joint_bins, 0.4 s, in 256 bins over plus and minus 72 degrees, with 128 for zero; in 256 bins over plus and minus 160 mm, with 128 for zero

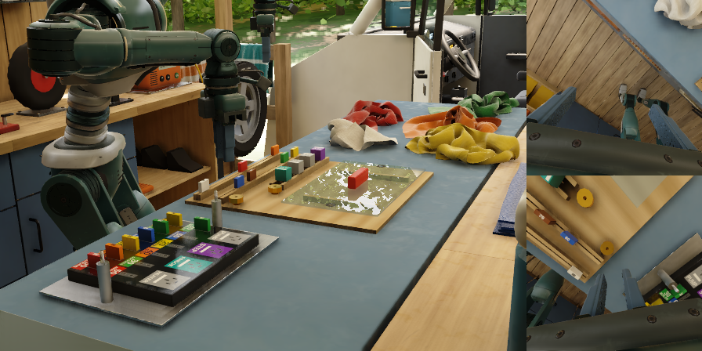R joints 86 86 -91 122 -92 87 6, 344 -376 121, 0 0 -100, 51 -86 0, 25. L joints -30 126 30 110 118 -76 34, 411 325 234, 0 0 -100, 0 -100 0, 110. Torso joints 436. Base. Camera 468 -1590 435, -4 96 -29, 100 3 -3

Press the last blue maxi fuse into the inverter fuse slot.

132 112 116 131 123 122 119 57 128 128 128 128 128 128 128 255 128 128 128 128
